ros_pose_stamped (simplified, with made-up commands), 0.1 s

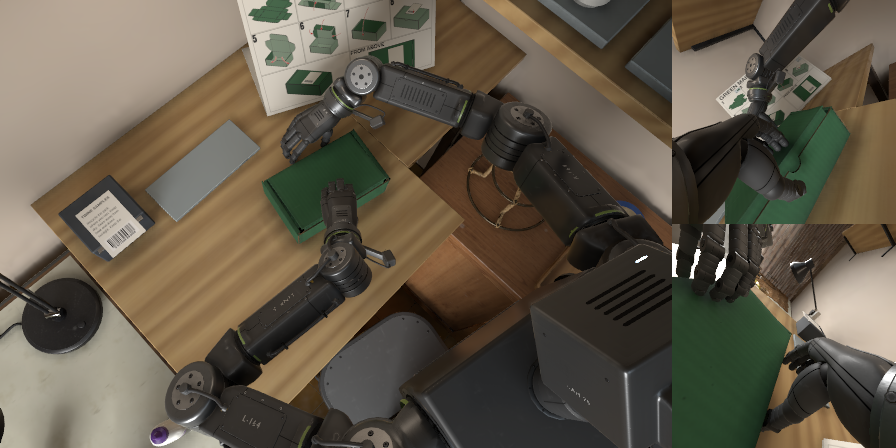R 592 -13 53, 0 23 -97, -1 97 23, 70, tips 12 -2 105, 18 81 105, 3 81 105, -10 81 102, -23 81 90. L 440 -5 81, 29 -23 -93, -82 45 -36, 49, tips 13 -8 104, 17 -68 105, 4 -72 105, -10 -71 102, -23 -73 91. Base. Camera 217 225 943, 22 -21 -95, -55 -84 6
right_pose: {position: {x: 0.5919, y: -0.0135, z: 0.0531}, orientation: {x: 0.005, y: -0.994, z: -0.114, w: 0.000}}
right_gripper: {position: 0.0702}
right_thumb: {thumb_x: 0.0124, thumb_y: -0.0018, thumb_z: 0.1047}
right_index: {index_x: 0.0177, index_y: 0.0809, index_z: 0.1053}
right_middle: {middle_x: 0.0030, middle_y: 0.0811, middle_z: 0.1055}
right_ring: {ring_x: -0.0102, ring_y: 0.0809, ring_z: 0.1019}
right_little: {little_x: -0.0228, little_y: 0.0806, little_z: 0.0895}
left_pose: {position: {x: 0.4397, y: -0.0047, z: 0.0812}, orientation: {x: -0.496, y: 0.848, z: -0.173, w: 0.068}}
left_gripper: {position: 0.0491}
left_thumb: {thumb_x: 0.0125, thumb_y: -0.0083, thumb_z: 0.1045}
left_index: {index_x: 0.0175, index_y: -0.0685, index_z: 0.1053}
left_middle: {middle_x: 0.0036, middle_y: -0.0715, middle_z: 0.1054}
left_ring: {ring_x: -0.0103, ring_y: -0.0715, ring_z: 0.1022}
left_little: {little_x: -0.0227, little_y: -0.0730, little_z: 0.0915}
base: {forward: 0.0000, left: 0.0000, turn_left: 0.000}

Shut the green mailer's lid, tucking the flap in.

right_pose: {position: {x: 0.5920, y: -0.0135, z: 0.0531}, orientation: {x: 0.006, y: -0.994, z: -0.113, w: -0.001}}
right_gripper: {position: 0.0700}
right_thumb: {thumb_x: 0.0126, thumb_y: -0.0021, thumb_z: 0.1047}
right_index: {index_x: 0.0182, index_y: 0.0811, index_z: 0.1052}
right_middle: {middle_x: 0.0030, middle_y: 0.0812, middle_z: 0.1055}
right_ring: {ring_x: -0.0102, ring_y: 0.0811, ring_z: 0.1019}
right_little: {little_x: -0.0229, little_y: 0.0820, little_z: 0.0894}
left_pose: {position: {x: 0.4375, y: -0.0041, z: 0.0665}, orientation: {x: -0.495, y: 0.852, z: -0.159, w: 0.061}}
left_gripper: {position: 0.0472}
left_thumb: {thumb_x: 0.0123, thumb_y: -0.0085, thumb_z: 0.1044}
left_index: {index_x: 0.0173, index_y: -0.0650, index_z: 0.1052}
left_middle: {middle_x: 0.0036, middle_y: -0.0709, middle_z: 0.1054}
left_little: {little_x: -0.0222, little_y: -0.0728, little_z: 0.0913}
base: {forward: 0.0000, left: -0.0001, turn_left: 0.000}
